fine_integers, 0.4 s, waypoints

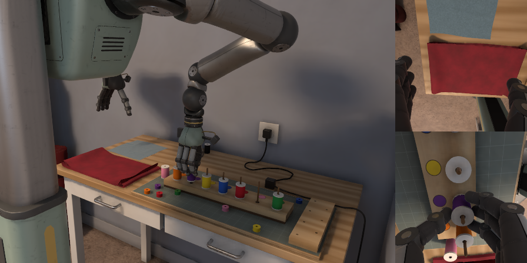R 398 -110 87, -4 -1 -100, -100 -2 4, 24, tips 0 -20 144, 23 14 146, 0 22 147, -23 15 146. L 480 319 213, 0 0 -100, 0 -100 0, 126, tips 0 76 145, 23 -74 147, 0 -74 147, -23 -74 147. Base. Camera -423 -632 501, 82 50 -28, 53 -85 3
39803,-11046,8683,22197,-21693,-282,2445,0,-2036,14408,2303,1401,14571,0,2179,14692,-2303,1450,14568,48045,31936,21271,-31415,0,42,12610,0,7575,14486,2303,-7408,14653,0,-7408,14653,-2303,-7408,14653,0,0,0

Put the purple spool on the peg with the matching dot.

39799,-10968,7818,22219,-21709,-276,945,0,-1558,14278,2303,1389,14576,0,1435,14490,-2303,1473,14574,48052,31971,21253,-31409,-2,31,12610,0,7576,14485,2303,-7410,14652,0,-7410,14652,-2303,-7410,14652,58,33,-3
